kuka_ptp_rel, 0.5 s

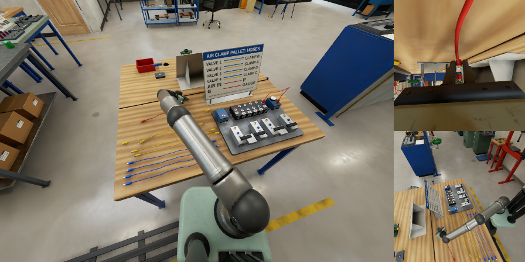R joints -37 77 -20 43 -40 56 -78, 780 234 40, 57 -56 -60, 71 71 0, 14. Torso joints 592. Base. Head 0 55. Camera 4 150 713, 58 0 -82, 0 -100 0

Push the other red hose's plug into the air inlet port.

PTP_REL {A1 6.42, A2 -6.24, A3 6.43, A4 1.36, A5 11.45, A6 11.99, A7 1.68}
GRIP(0.1)
